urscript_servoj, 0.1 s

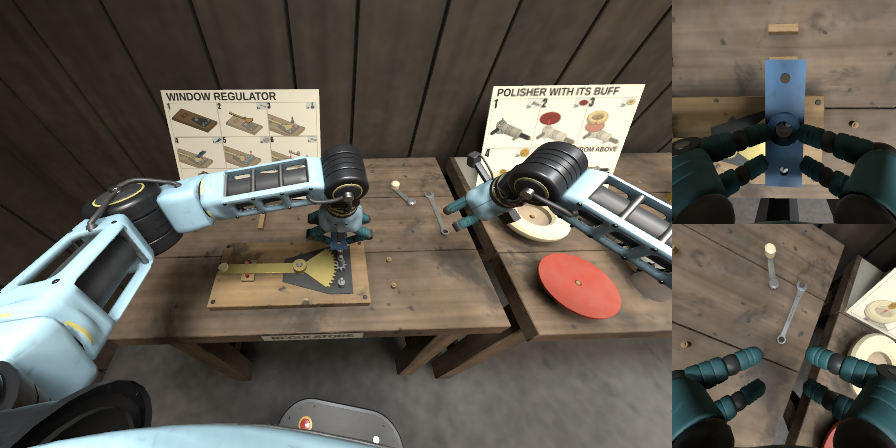R joints 68 55 -69 109 -120 74 -75, 561 -210 944, 49 9 -87, 55 -80 23, 37, tips 19 -26 111, 19 27 111, -19 26 110, -19 -26 110. L joints 71 27 -77 103 -118 98 -8, 474 64 902, 20 6 -98, 18 -98 -3, 19, tips 19 17 107, 19 -18 108, -19 -22 111, -19 23 109. Torso joints 675. Base. Camera 130 12 1370, 62 11 -77, 17 -99 0
servoj([1.1936, 0.9670, -1.2065, 1.9066, -2.0999, 1.2946, -1.3087]) # right
rq_move(171) # right
set_thumb([0.019, -0.026, 0.111]) # right
set_index([0.019, 0.027, 0.111]) # right
set_middle([-0.019, 0.026, 0.110]) # right
set_ring([-0.019, -0.026, 0.110]) # right
servoj([1.2421, 0.4633, -1.3501, 1.8038, -2.0595, 1.7032, -0.1332]) # left
rq_move(211) # left
set_thumb([0.019, 0.017, 0.107]) # left
set_index([0.019, -0.018, 0.108]) # left
set_middle([-0.019, -0.022, 0.111]) # left
set_ring([-0.019, 0.023, 0.109]) # left
set_torso([0.675])
set_base([0.000, 0.000, 0.0000])

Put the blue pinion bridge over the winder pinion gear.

servoj([1.1937, 0.9661, -1.2069, 1.9053, -2.1007, 1.2947, -1.3088]) # right
rq_move(172) # right
set_thumb([0.019, -0.027, 0.111]) # right
set_middle([-0.019, 0.026, 0.111]) # right
set_ring([-0.019, -0.026, 0.111]) # right
servoj([1.2030, 0.4607, -1.3843, 1.9406, -2.0772, 1.7471, 0.0027]) # left
rq_move(245) # left
set_thumb([0.019, 0.002, 0.095]) # left
set_index([0.019, 0.005, 0.084]) # left
set_middle([-0.019, 0.003, 0.089]) # left
set_ring([-0.019, -0.003, 0.088]) # left
set_base([0.000, 0.000, 0.0002])
